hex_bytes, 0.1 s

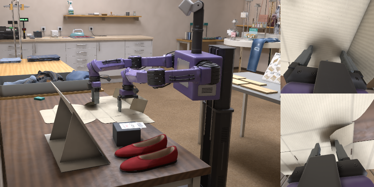R -268 526 1950, 2 100 -4, -40 5 92, 50. L -67 565 1913, 0 100 0, 92 0 40, 93. Base. Camera 1379, 0 24 97, 100 -2 0

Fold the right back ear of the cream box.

7FD8018488008008007717FE7FD7E1800800800000800800800
